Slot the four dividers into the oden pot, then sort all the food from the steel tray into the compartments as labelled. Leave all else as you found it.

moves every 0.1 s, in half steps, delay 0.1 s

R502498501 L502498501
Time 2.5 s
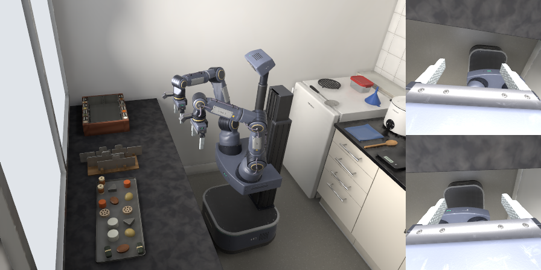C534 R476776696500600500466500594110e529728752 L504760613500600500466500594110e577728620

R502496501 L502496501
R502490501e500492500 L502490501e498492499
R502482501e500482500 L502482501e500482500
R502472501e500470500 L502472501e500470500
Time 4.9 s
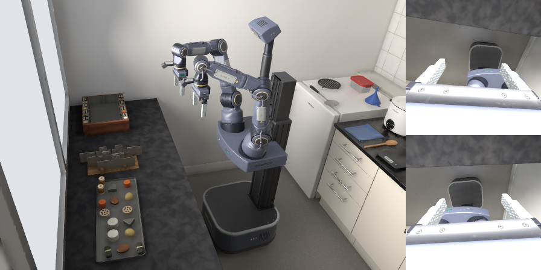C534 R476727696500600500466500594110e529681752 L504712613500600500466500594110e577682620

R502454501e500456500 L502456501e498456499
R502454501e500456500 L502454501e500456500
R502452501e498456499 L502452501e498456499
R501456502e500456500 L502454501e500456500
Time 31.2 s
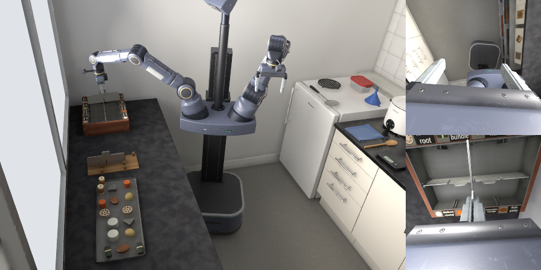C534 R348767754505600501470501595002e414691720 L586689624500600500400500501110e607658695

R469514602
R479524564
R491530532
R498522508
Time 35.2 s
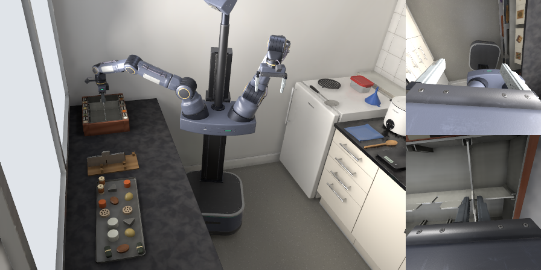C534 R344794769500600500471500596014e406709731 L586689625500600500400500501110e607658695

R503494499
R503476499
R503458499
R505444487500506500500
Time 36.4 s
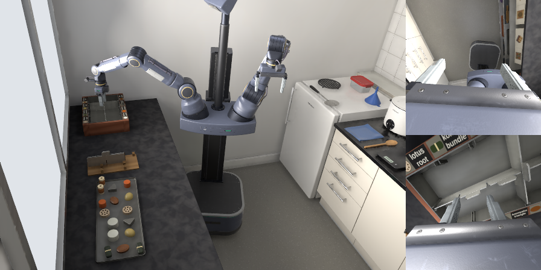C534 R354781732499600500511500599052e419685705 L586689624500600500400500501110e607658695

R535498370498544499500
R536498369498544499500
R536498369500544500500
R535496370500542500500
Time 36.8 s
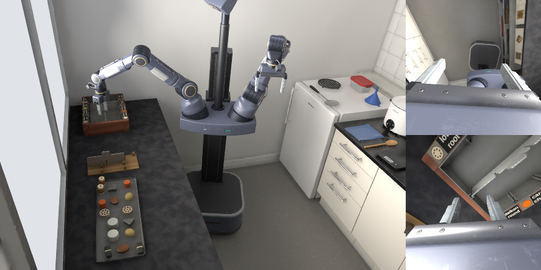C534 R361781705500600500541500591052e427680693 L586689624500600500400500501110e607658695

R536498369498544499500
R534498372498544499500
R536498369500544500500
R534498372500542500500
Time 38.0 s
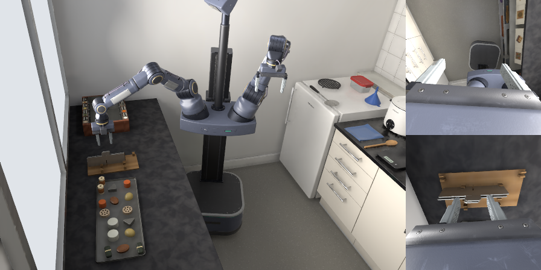C534 R381785630500600501595500531052e445692659 L586689624500600500400500501110e607658695

hold
R501498503
hold
hold
hold
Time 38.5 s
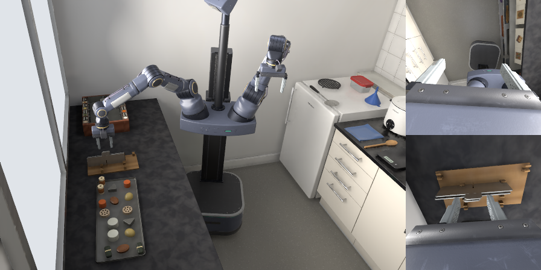C534 R381787630500600500596500530052e444692659 L586689624500600500400500501110e607658695

hold
R501496505
hold
R501498503
hold
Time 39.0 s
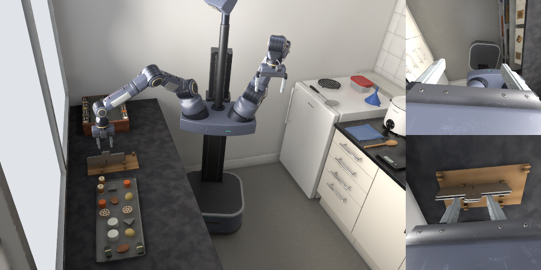C534 R381787630500600500596500530052e444692659 L586689624500600500400500501110e607658695

hold
R502510501
R502524501
R502534501
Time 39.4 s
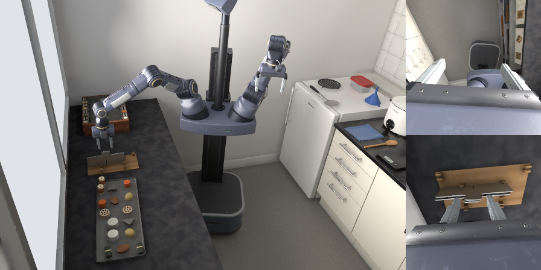C534 R381790630500600500596500530052e444693658 L586689624500600500400500501110e607658695

R502534501
R502532504
R501526503
R501516503
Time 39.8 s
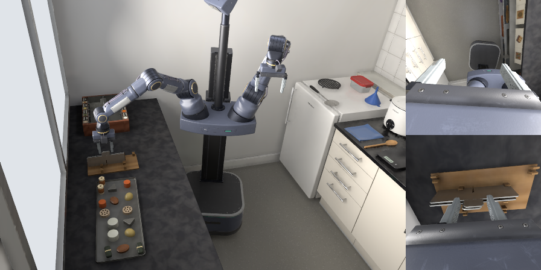C534 R381797630500600500596500530052e442697657 L586689624500600500400500501110e607658695

R502504501
hold
hold
R502496501499500502460
R502498501499500502460
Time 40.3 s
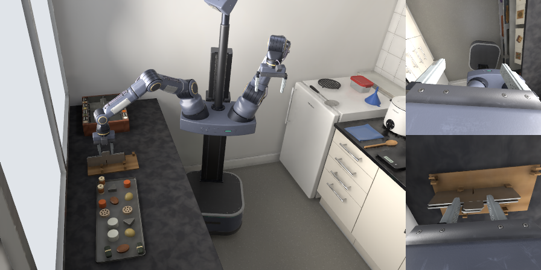C534 R381797630500600500596500530052e442697657 L586689624500600500400500501110e607658695

R501498503500500500460
hold
hold
R502498501500500500460
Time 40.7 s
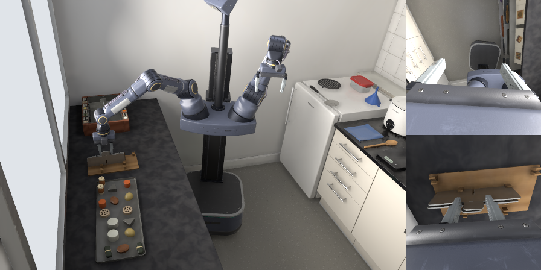C534 R381797630500600500596500530040e442697657 L586689624500600500400500501110e607658695

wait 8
R503498499
hold
hold
hold
R501492503496500500500
R501484503492500498500
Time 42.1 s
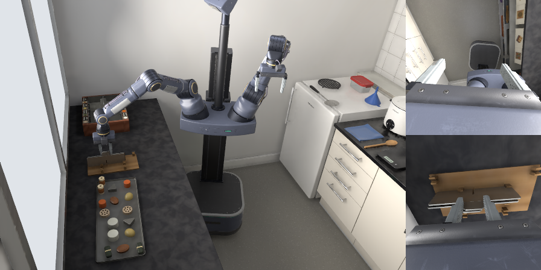C534 R381797630500600500596500530039e442697657 L586689624500600500400500501110e607658695

R500474507490500497500
R500466507489500496500
R499454509489500498500
R500442507492500498500
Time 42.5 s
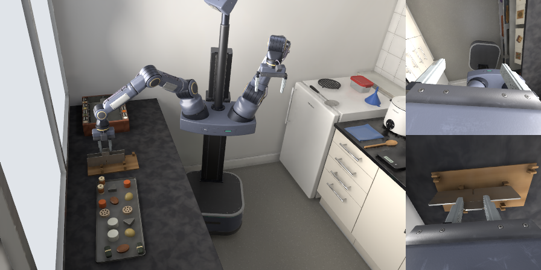C534 R381791631502600492596500530039e441692662 L586689624500600500400500501110e607658695

R502416504
R501398505
R498400511
R497422521
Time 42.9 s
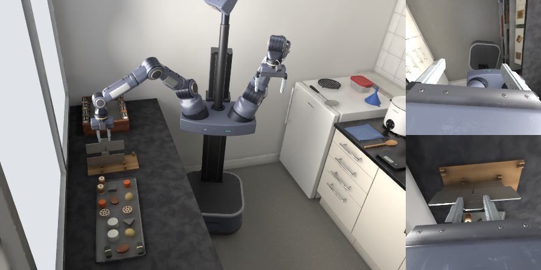C534 R381773632503599490595500530039e444683667 L586689624500600500400500501110e607658695

R487452555
R479472589
R474490619501500498500
R470498628
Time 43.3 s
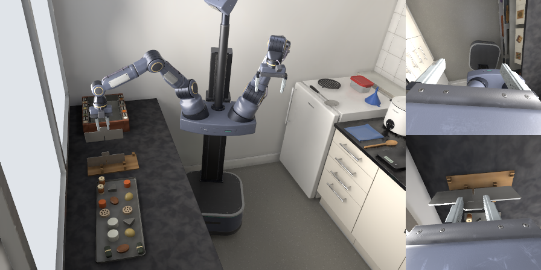C534 R376766648503599491595499530039e443677676 L586689624500600500400500501110e607658695

R469500630501500498500
R468500632
R469500630501500498500
R471500631
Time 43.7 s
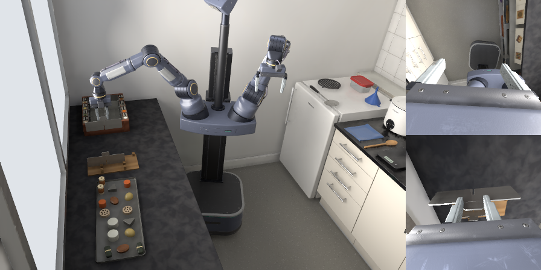C534 R369767674505599491595498530039e437675685 L586689624500600500400500501110e607658695

R468498636501502498500
R469498634
R468500632501500498500e455526530
R469500630e453532530
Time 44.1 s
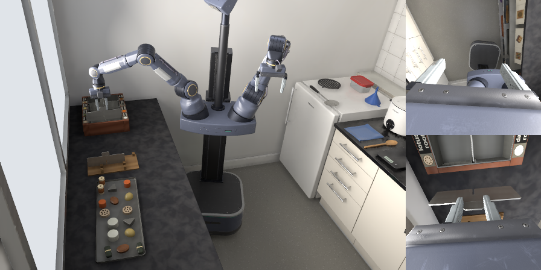C534 R362767702506599491596497529039e429679693 L586689624500600500400500501110e607658695

R469498630501500498500
R470498633
R471498635501500498500
R470500633
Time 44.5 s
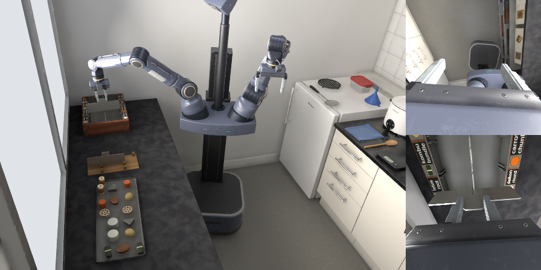C534 R355767729508599492595495529039e419687702 L586689624500600500400500501110e606658695

R474506619
R477514600500500500500
R487524564
R495532529
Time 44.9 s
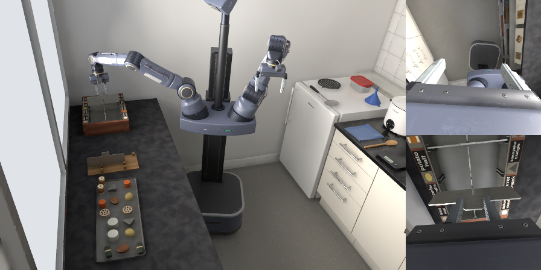C534 R350770749508599492595494529039e410697714 L586689625500600500400500501110e607658695

R500522507
hold
hold
hold
R502506501
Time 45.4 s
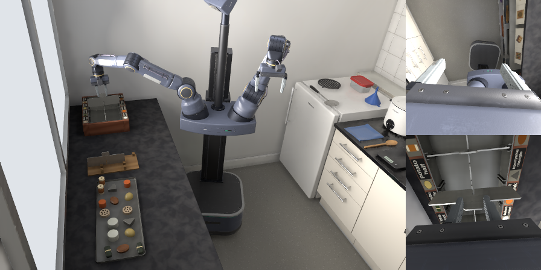C534 R349773750508599492595495530039e410699715 L586689624500600500400500501110e607658695

R500514500
R502520501
R502518501
R500514500
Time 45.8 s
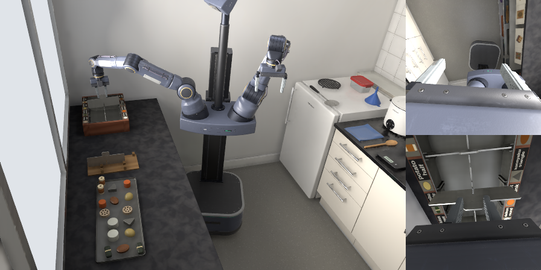C534 R349777750508599492595495529039e409700715 L586689624500600500400500501110e607658695

R497510498
R497510501499500502500
R503514502500500504500
R505524503499500506500
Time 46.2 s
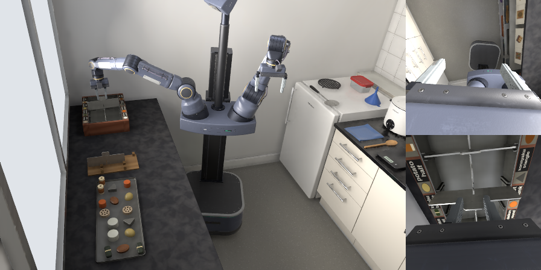C534 R349780750508599492595495529039e409701714 L586689624500600500400500501110e607658695

R506532501499500506500
R505544503497500505500
R504546500498500503500
R503538502
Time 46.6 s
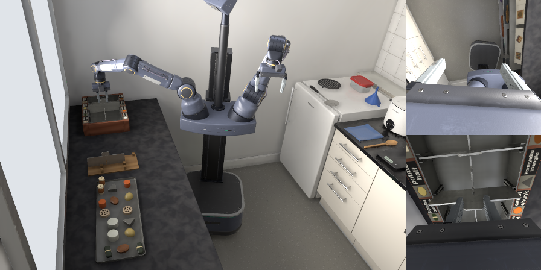C534 R349788750504599490596499530039e408703714 L586689624500600500400500501110e607658695

R503528502
R503518502
R502512501
R502504501
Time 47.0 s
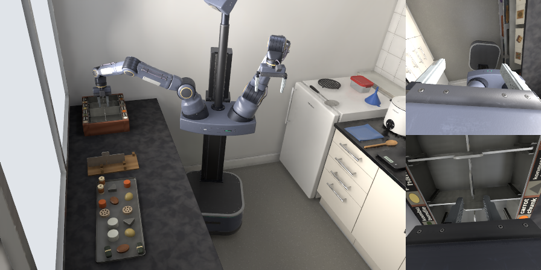C534 R350794750503599490596500529039e407705714 L586689624500600500400500501110e607658695

hold
hold
R502500501500500500512
hold
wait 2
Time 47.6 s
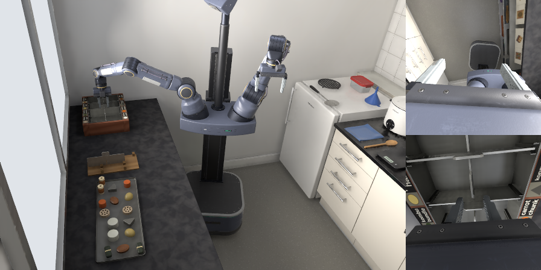C534 R349794750503599490596500529039e407705714 L586689624500600500400500501110e607658695

hold
hold
R502494501
R502478501502500501500
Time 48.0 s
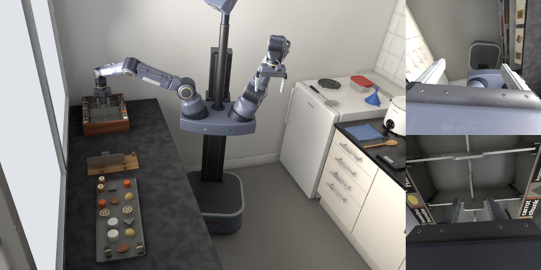C534 R349794750503599490596500529051e407705714 L586689624500600500400500501110e607658695

R502458501505498503500
R505444491511494504500e519464467
R509442473513488505464
R517456434511476504500
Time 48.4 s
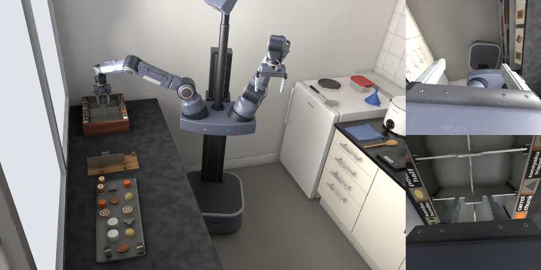C534 R350786749501600496595500532051e411698709 L586689625500600500400500501110e607658695

R526472402508464502500
R531490382503458499500
R533496374500454500500
R532498371500454500500
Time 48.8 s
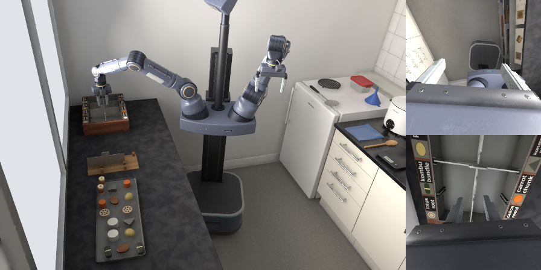C534 R355781728500600500583500555024e420687697 L586689624500600500400500501110e606658695

R534498368500452500500
R533498374500454500500
R535498370498452499500
R532496371498452499500
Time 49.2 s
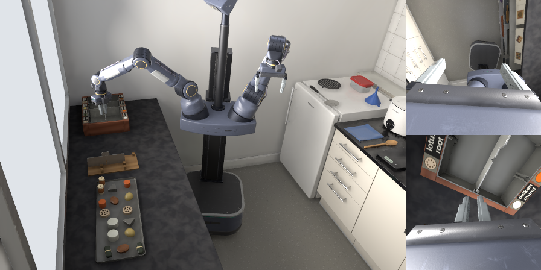C534 R362781701500600500560500580015e429681689 L586689624500600500400500501110e606658695

R533498374500454500500
R533498369500454500500e528498456
R534498372500454500500
R533498374500452500500
